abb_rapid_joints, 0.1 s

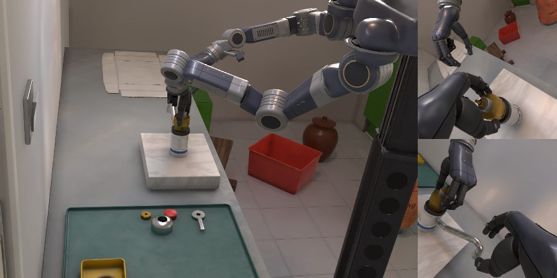R joints 69 74 -103 95 92 -23 -22, 548 -210 207, 27 21 -94, 74 58 34, 46, tips 15 16 124, 24 77 126, 6 78 126, -10 40 67, -22 40 59. L joints -33 52 35 59 10 -101 -81, 536 -38 178, 0 0 -100, 3 100 0, 48, tips 15 -15 124, 24 -78 125, 7 -78 126, -9 -41 57, -22 -41 51. Torso joints 693. Base. Camera 375 1434 884, 4 -89 -46, -99 -11 11
T_ROB_R: MoveAbsJ [69.3,74.2,-102.8,94.8,91.7,-23.4,-22.4], vmax, fine, tool0;
T_ROB_R: g_MoveTo 45.9;
T_ROB_R: Set_thumb [15.3,16.4,124.4];
T_ROB_R: Set_index [23.6,77.0,125.6];
T_ROB_R: Set_middle [6.2,77.5,125.5];
T_ROB_R: Set_ring [-9.7,40.2,66.5];
T_ROB_R: Set_little [-21.7,39.6,59.4];
T_ROB_L: MoveAbsJ [-32.8,52.3,35.3,59.3,9.7,-101.1,-81.3], vmax, fine, tool0;
T_ROB_L: g_MoveTo 47.9;
T_ROB_L: Set_thumb [14.7,-15.1,124.4];
T_ROB_L: Set_index [24.1,-77.8,125.4];
T_ROB_L: Set_middle [6.5,-78.1,125.5];
T_ROB_L: Set_ring [-9.0,-40.7,57.1];
T_ROB_L: Set_little [-21.8,-40.6,51.0];
Set_torso [693.3];
Set_base [0.0,0.0,0.0];

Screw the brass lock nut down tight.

T_ROB_R: MoveAbsJ [69.4,74.1,-102.8,94.8,91.8,-23.4,-22.5], vmax, fine, tool0;
T_ROB_R: g_MoveTo 46.0;
T_ROB_R: Set_thumb [15.3,16.2,124.4];
T_ROB_R: Set_index [24.1,76.8,125.6];
T_ROB_R: Set_middle [6.2,77.9,125.9];
T_ROB_R: Set_ring [-9.8,40.9,66.0];
T_ROB_R: Set_little [-21.5,39.6,59.5];
T_ROB_L: MoveAbsJ [-41.3,44.7,39.1,74.4,4.7,-91.3,-58.0], vmax, fine, tool0;
T_ROB_L: g_MoveTo 51.9;
T_ROB_L: Set_thumb [14.8,-12.6,124.4];
T_ROB_L: Set_index [24.1,-79.9,125.5];
T_ROB_L: Set_middle [6.5,-79.4,125.5];
T_ROB_L: Set_ring [-9.1,-40.6,57.3];
T_ROB_L: Set_little [-20.9,-40.8,51.2];
Set_base [0.1,-0.1,0.0];
